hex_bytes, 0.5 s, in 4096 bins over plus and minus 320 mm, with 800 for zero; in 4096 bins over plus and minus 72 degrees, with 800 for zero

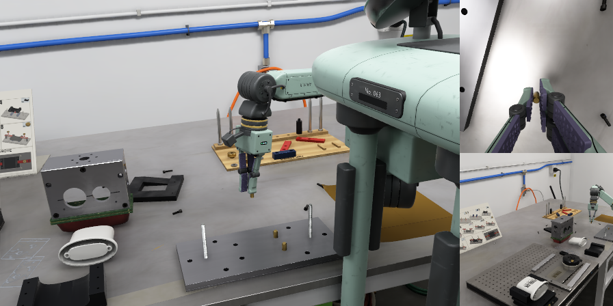R 23 438 939, -11 99 -7, -55 -1 84, 9. Base. Camera 516, -2 35 94, 100 6 0

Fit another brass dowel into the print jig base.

A6B56286084380661AFFF800800800
